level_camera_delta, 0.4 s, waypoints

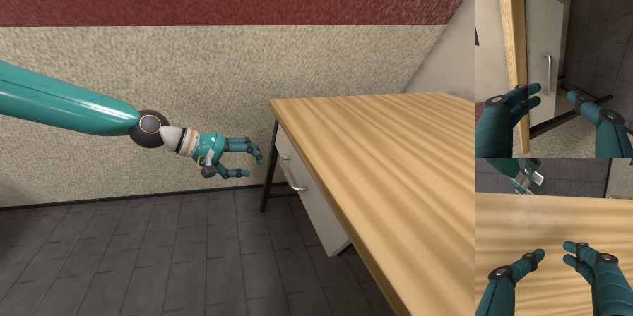R 309 108 -17, -4 99 17, -17 -17 97, 28, tips 0 -23 146, 12 22 146, -12 22 147. L 33 283 288, 85 52 11, -51 85 -8, 40, tips 0 29 146, 12 -28 146, -12 -28 147. Base. Head 25 42. Camera 1049, 0 67 74, 100 0 0

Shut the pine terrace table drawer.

R500500499500501501501t500499500i500501500m500500500 L466474490497500505501t500500500i500500500m500500500 B500500500 E497500
